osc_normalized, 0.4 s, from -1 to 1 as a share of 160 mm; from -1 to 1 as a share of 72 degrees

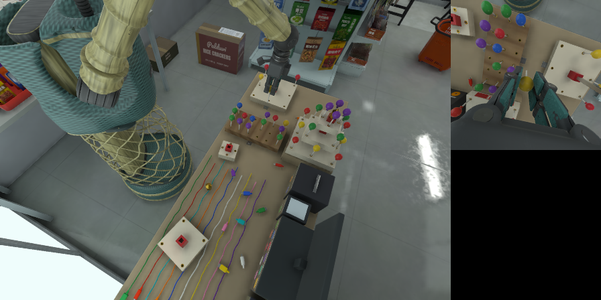R 737 -149 1035, -2 -1 -100, 52 85 -2, 24. Base. Camera 456 -845 1704, 6 51 -86, 100 -9 2

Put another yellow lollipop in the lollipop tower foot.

[0.167, 0.369, -0.247, -0.001, 0.007, 0.000, 0.64, 0.000, 0.000, 0.000]
